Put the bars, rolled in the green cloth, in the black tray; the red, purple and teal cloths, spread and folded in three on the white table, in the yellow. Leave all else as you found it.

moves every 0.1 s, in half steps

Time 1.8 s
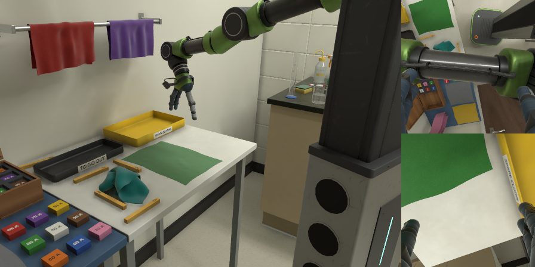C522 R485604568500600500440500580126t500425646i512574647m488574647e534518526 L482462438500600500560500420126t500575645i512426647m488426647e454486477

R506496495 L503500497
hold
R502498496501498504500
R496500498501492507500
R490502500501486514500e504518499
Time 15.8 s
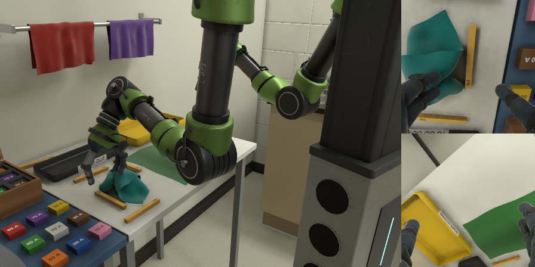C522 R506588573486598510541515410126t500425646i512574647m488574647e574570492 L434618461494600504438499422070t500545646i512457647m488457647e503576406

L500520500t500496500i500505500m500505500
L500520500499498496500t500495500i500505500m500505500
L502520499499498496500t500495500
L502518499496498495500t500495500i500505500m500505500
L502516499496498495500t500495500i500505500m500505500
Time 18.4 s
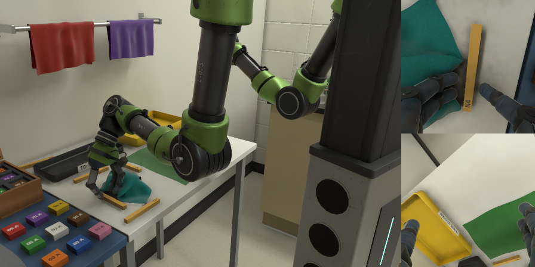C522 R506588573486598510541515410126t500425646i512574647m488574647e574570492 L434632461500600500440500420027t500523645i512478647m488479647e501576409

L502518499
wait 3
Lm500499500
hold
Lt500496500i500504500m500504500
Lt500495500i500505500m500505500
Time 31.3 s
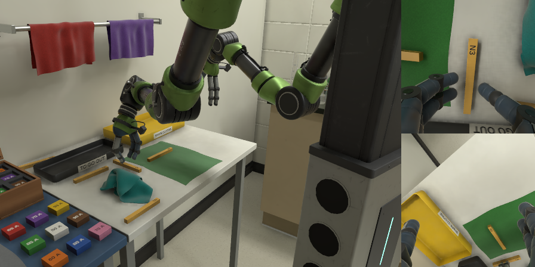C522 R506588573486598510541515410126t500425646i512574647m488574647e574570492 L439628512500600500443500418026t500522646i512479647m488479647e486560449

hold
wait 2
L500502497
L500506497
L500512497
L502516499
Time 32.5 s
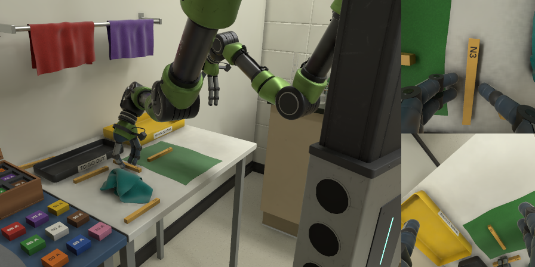C522 R506588573486598510541515410126t500425646i512574647m488574647e574570492 L439634512500600500443500418026t500522646i512479647m488479647e485559450

hold
hold
Lt500496500i500506499m500506499
Lt500495500
Lt500495500i500506500m500506500
Lt500495500i500505500m500505500
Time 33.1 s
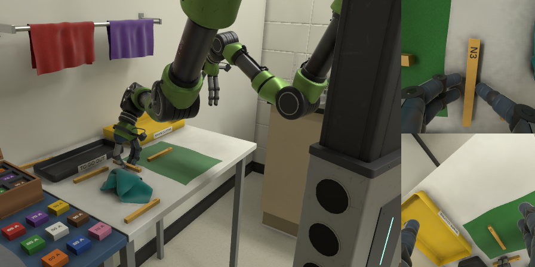C522 R506588573486598510541515410126t500425646i512574647m488574647e574570492 L439634512500600500443500418017t500518646i512484647m488484647e485559450

Lt500495500i500505500m500505500
Lt500495500i500506500m500506500
Lt500495500i500505500m500505500
Lt500498499i500502499m500501499
Lt500493497i500504498m500504498
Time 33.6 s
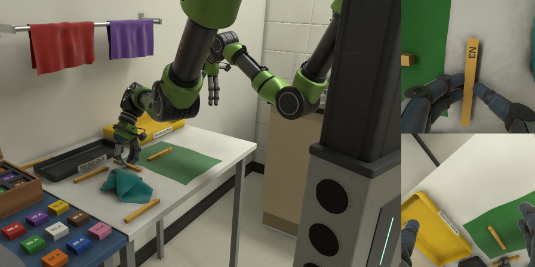C522 R506588573485598510541515410126t500425646i512574647m488574647e574570492 L439634512500600500443500418009t500514646i512488648m488488647e485559450

Lt500490495i500507496m500507496
Lt500489495i500509496m500509496
hold
hold
L502494499
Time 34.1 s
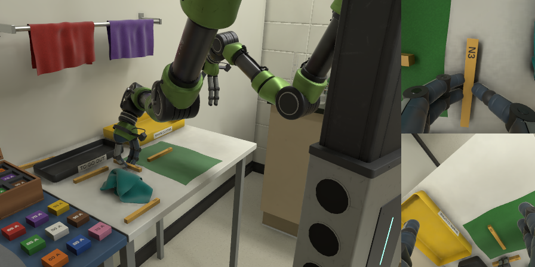C522 R506588573486598510541515410126t500425646i512574647m488574647e574570492 L439634512500600500443500418008t500513645i512488647m488488646e485559450

L502488499
L502478499500502500500
L504472499500504500500
L504468499500506500500
L506470501500506500500
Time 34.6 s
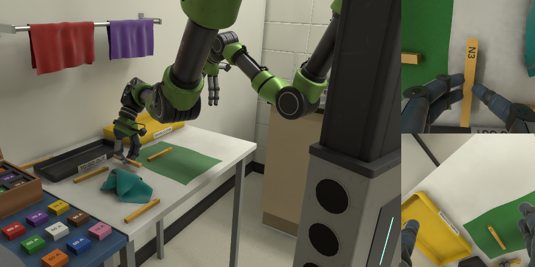C522 R506588573486598510541515410126t500425646i512574647m488574647e574570492 L439630512500600500441500419008t500513645i512488647m488488646e486560449

L506474501500506500500
L507480502500508500500
L510486502500512500500
L514490504500518500500
L519492508500524500500
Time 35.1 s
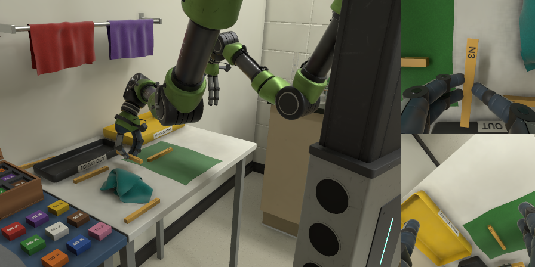C522 R506588573486598510541515410126t500425646i512574647m488574647e574570492 L441626513500600500434500425008t500513645i512488647m488488646e487561448

L525492508500530500500
L529492510500534500500
L532494510500538500500
L533494515501542502500
L535494515500544500500
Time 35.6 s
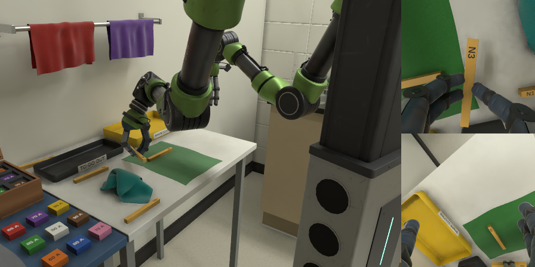C522 R506588573486598510541515410126t500425646i512574647m488574647e574570492 L447625516500600500416500446008t500513645i512488647m488488646e492564445

L537494516500546500500
L535494515500546500500
L537498514500546500500
L534498513503544500500
L533496515503542500500
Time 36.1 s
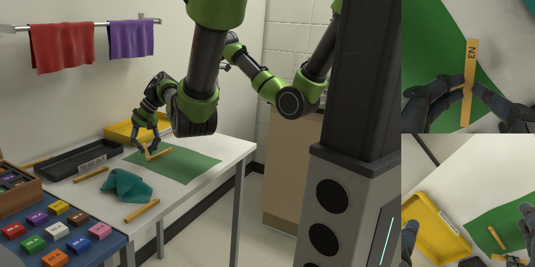C522 R506588573486598510541515410126t500425646i512574647m488574647e574570492 L455624520500600500402500478008t500513645i512488647m488488646e496566441

L530498512500540500500
L529498513500538500500
L529500513500538500500
L527502514502538499500
L528502516502540499500
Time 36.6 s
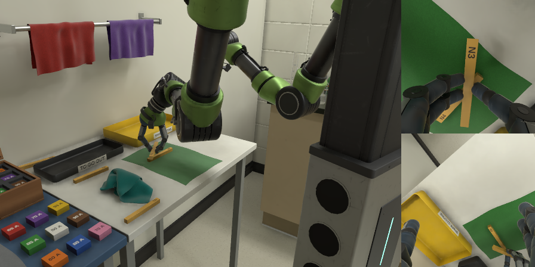C522 R506588573486598510541515410126t500425646i512574647m488574647e574570492 L461625523500600500400500507008t500513645i512488647m488488646e499568438

L528502516503540500500
L530504514501542502500
L529506513501540502500
L527506514500540500500
L525506515502536499500
